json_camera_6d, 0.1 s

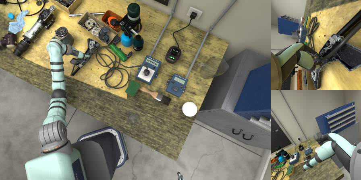R 137 373 701, -32 -80 51, 94 -35 3, 81, tips 13 -10 103, 18 89 104, 3 90 105. L -335 -235 1113, 19 -24 95, -91 -40 8, 22, tips 13 -26 103, 18 -49 104, 3 -72 105. Camera 1098, 0 -17 -99
{"right": {"position": [0.137, 0.373, 0.701], "rotation": [-0.158, -0.489, -0.858, 0.935, -0.352, 0.029], "gripper": 0.081, "thumb": [0.013, -0.010, 0.103], "index": [0.018, 0.089, 0.104], "middle": [0.003, 0.090, 0.105]}, "left": {"position": [-0.335, -0.235, 1.113], "rotation": [-0.364, 0.883, 0.296, -0.913, -0.401, 0.076], "gripper": 0.022, "thumb": [0.013, -0.026, 0.103], "index": [0.018, -0.049, 0.104], "middle": [0.003, -0.072, 0.105]}}

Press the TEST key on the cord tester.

{"right": {"position": [0.137, 0.373, 0.701], "rotation": [-0.158, -0.487, -0.859, 0.936, -0.352, 0.027], "gripper": 0.081, "thumb": [0.013, -0.010, 0.103], "index": [0.018, 0.089, 0.104], "middle": [0.003, 0.090, 0.105]}, "left": {"position": [-0.336, -0.236, 1.112], "rotation": [-0.365, 0.882, 0.299, -0.913, -0.402, 0.070], "gripper": 0.014, "thumb": [0.013, -0.028, 0.104], "index": [0.018, -0.045, 0.104], "middle": [0.003, -0.068, 0.105]}}
